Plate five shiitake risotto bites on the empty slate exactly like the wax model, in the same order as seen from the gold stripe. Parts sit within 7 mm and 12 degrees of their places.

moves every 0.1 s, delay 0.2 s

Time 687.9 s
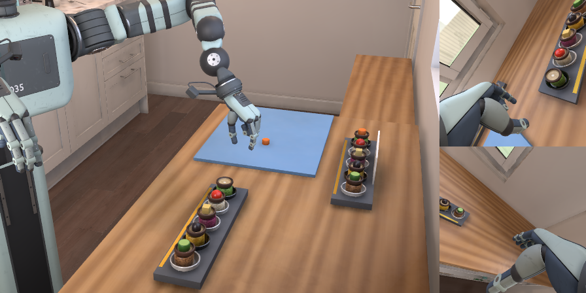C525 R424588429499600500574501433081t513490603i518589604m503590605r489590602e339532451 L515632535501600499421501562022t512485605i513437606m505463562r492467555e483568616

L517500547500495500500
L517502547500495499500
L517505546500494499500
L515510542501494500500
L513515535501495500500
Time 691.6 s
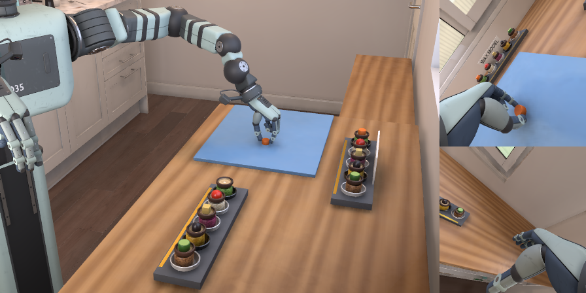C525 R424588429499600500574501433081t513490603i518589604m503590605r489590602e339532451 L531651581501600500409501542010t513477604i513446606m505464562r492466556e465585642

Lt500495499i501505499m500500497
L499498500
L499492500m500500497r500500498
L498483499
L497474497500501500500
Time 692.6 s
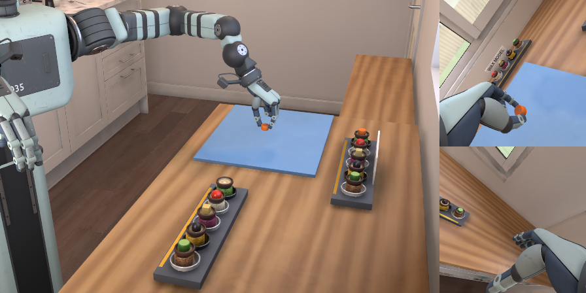C525 R424588429499600500574501433081t513490603i518589604m503590605r489590602e339532451 L530638576501600499411501545009t512477604i513447605m505463558r492466551e466584641

L479496450500505500500
L479498451500505500500e523482466
L478499451500505500500e521482463
L478500450499505501500e520483458
L479499450499505500500
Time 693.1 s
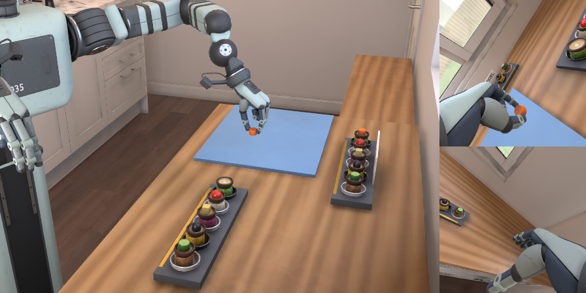C525 R424588429499600500574501433081t513490603i518589604m503590605r489590602e339531451 L520631551501600501415501553009t512477604i513447605m505463558r492466551e478572626

L479501451500505500500
L481502455500504500500
L483503460500504500500
L485504466499505500500
L488505472499505500500
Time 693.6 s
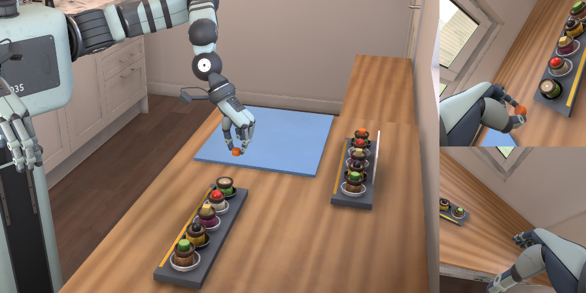C525 R424588429499600500574501433081t513490603i518589604m503590605r489590602e339532451 L510632524501600500420500560009t512477604i513447605m505463558r492466551e487564602

L491507481500504500500
L494507487500503500500t502496499i500504499
L496506493
L497504497
L498501499
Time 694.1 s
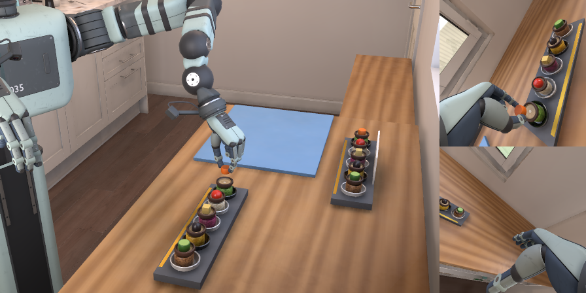C525 R424588429499600500574501433081t513490603i518589604m503590605r489590602e339532451 L504635510501600500425500566009t512477604i513447605m505463558r492466551e489562589

L499500500
hold
hold
Lt499496499
hold
L500499502
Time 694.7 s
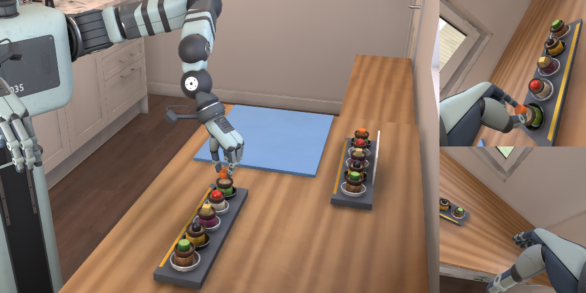C525 R424588429499600500574501433081t513490603i518589604m503590605r489590602e339532451 L503637508501600500425500567009t514477604i513447605m505463558r492466551e489563587

hold
hold
hold
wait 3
L499504502
L499507502
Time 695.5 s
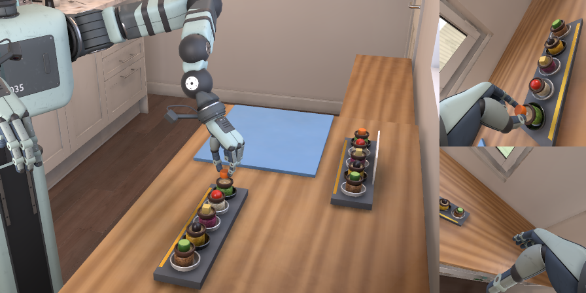C525 R424588429499600500574501433081t513490603i518589604m503590605r489590602e339532451 L504637508501600500425500567009t513476604i513447605m505463558r492466551e489563588

L499507502
L499504501t500497499i500503499
L499502501t500499500i500501500
L499501500t500501500i500499500
hold
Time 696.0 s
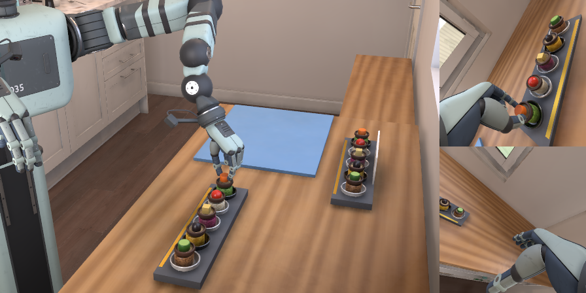C525 R424588429499600500574501433081t513490603i518589604m503590605r489590602e339532451 L504640509501600500425500567009t513477604i513447605m505463558r492466551e489564588

Lt500501500i500499500
Lt500501500i500499500
Lt500503500i500497500
Lt500504500i500496500
Lt500503500i500495500m500500502r500500502
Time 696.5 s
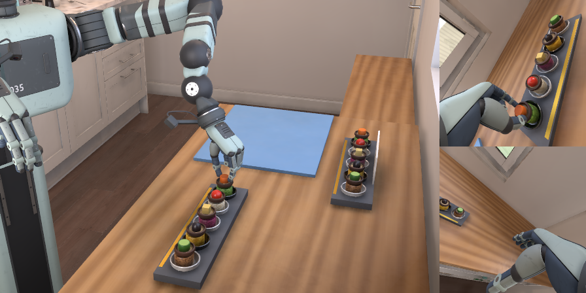C525 R424588429499600500574501433081t513490603i518589604m503590605r489590602e339532451 L504640509501600500425500567011t513478604i513446606m505463558r492466551e489565587

L500498501t500501500r500500503
L500494501r500500503e500501501
L499487501m500500502r500500502e500499502
L499478501
L499470503t500501501i500498500m500500502r500500501
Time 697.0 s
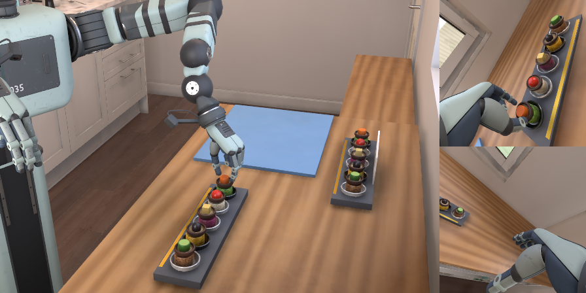C525 R424588429499600501574501433081t513490603i518589604m503590605r489590602e339532451 L504639509501600500425501567017t512481604i513440606m505463559r492466554e489565588

L499463511t500505501i500495500m500500502
L500459522t500508500i500492500
L501464535t500510500i500490500
L501473545t500511500i500489500
L502483547
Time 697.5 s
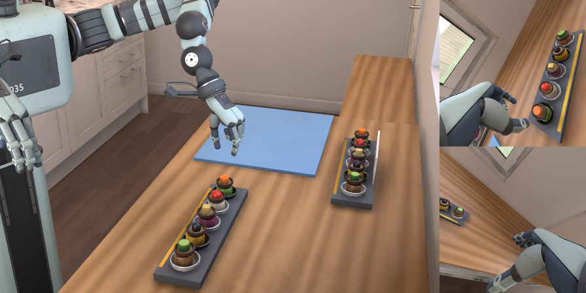C525 R424588429499600501574501433081t513490603i518589604m503590605r489590602e339531451 L504623513501600500425501567024t512486605i513435606m505464562r492466555e487557595

L502491544
L501495534
L499497525
L499497516
L499498511
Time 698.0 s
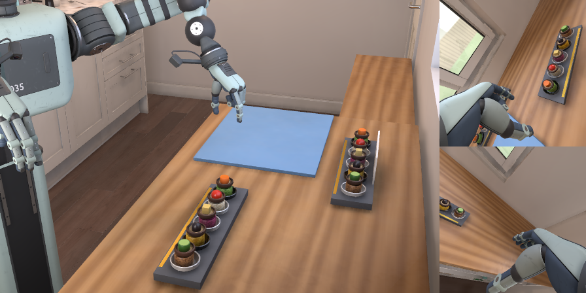C525 R424588429499600500574501433081t513490603i518589604m503590605r489590602e339531451 L505614536501600500425501567040t512496605i513425606m505463562r492466555e481561618

hold
L499499502
hold
hold
hold
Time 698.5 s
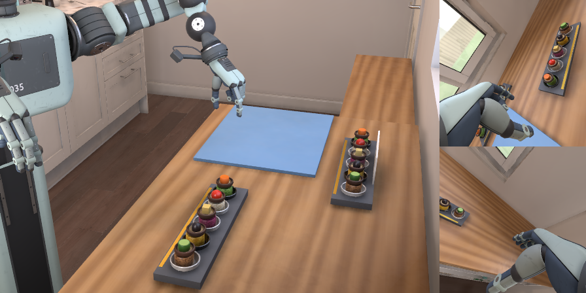C525 R424588429499600500574501433081t513490603i518589604m503590605r489590602e339531451 L505614541500600500425500567040t512497605i513425606m505463562r492466555e479563622

hold
hold
hold
hold
hold
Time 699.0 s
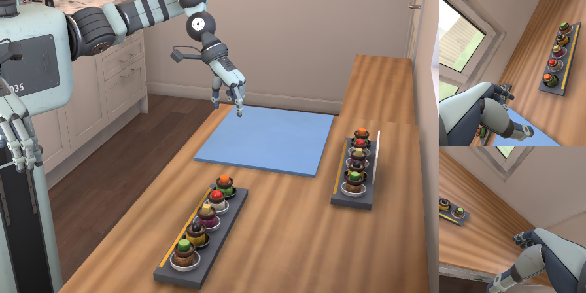C525 R424588429499600500574501433081t513490603i518589604m503590605r489590602e339531451 L505613541500600500425500567040t512497605i513425606m505463562r492466555e479563622

hold
hold
hold
hold
hold
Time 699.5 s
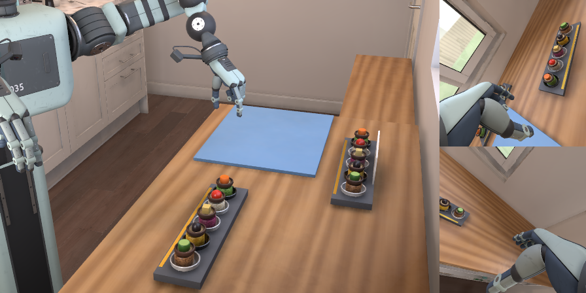C525 R424588429499600500574501433081t513490603i518589604m503590605r489590602e339531451 L505614541500600500425500567040t512497605i513425606m505463562r492466555e479563622

done
